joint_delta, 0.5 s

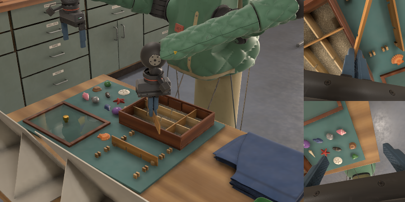R joints 109 36 -90 103 -73 97 -112, 735 -84 248, 0 0 -100, 0 -100 0, 110. L joints -42 130 36 107 113 -69 -83, 745 381 114, 2 0 -100, 85 -52 2, 3. Torso joints 468. Base. Camera 1596 1264 822, -61 -63 -48, -72 69 0

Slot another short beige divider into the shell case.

R500500500500500500500500 L525443521608450478206497 B500500500
